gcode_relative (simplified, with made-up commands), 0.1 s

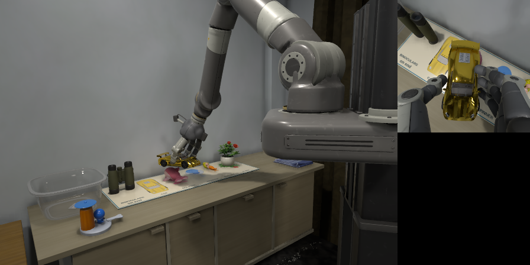R 539 -340 123, 49 -8 -87, -18 -98 -1, 70, tips 0 -50 176, 30 31 176, 0 43 178, -30 43 178. Base. Camera 118 734 421, 29 -94 -17, -96 -29 -4

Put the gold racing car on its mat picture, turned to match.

G91 G1 X15.2 Y8.4 Z-2.5 A-0.1 B-0.3 C-4.2 S55.1
